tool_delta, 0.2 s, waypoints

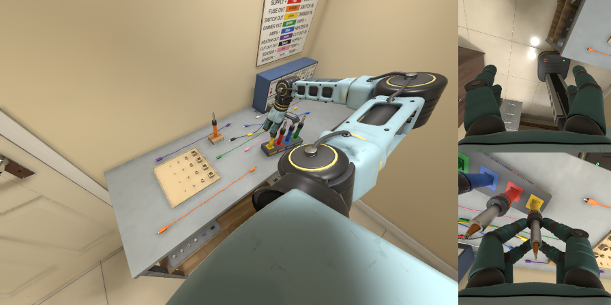R 197 486 548, -8 100 6, -60 0 -80, 17, tips 18 -16 130, 19 17 131, -19 5 127, -19 -6 127. L -433 291 -79, 0 100 0, 62 0 78, 112, tips 19 66 131, 19 -66 131, -19 -66 131, -19 66 131. Base. Head -52 50. Camera 619, 0 76 65, 100 0 0

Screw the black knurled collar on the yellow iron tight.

R499499500500500503486t500508497i500484494m500498499r500502499 L500500500500500500500 B500500500 E501500
